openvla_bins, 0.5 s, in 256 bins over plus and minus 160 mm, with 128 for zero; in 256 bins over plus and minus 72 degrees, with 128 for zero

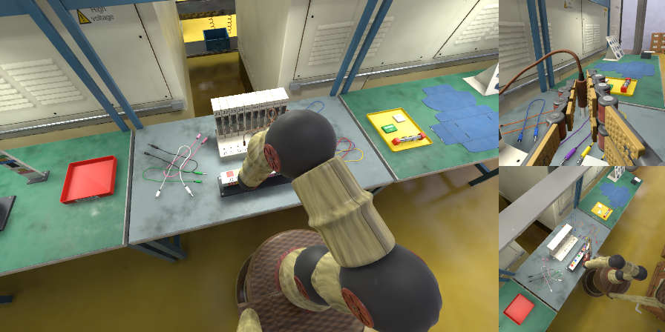R 213 -108 813, 77 -55 32, 63 66 -40, 12. Base. Camera 927, 0 -52 -86

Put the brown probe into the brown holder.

133 167 188 120 114 123 14 128 128 128
